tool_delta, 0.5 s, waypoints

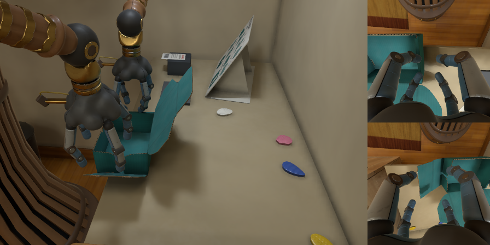R -188 505 685, 4 98 17, 72 -14 67, 112, tips 0 -57 187, 74 0 187, 0 74 187, -74 0 187. L -158 586 1055, 0 100 -3, -69 2 73, 58, tips 0 39 179, 39 0 179, 0 -39 179, -39 0 179. Base. Camera 689, 2 53 85, 100 -3 0

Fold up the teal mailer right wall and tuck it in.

R465479510497505500467t500512495i477500499m500477499r523500499 L499501516497497500516t500501500i504495504m505483505r499500500 B500500500
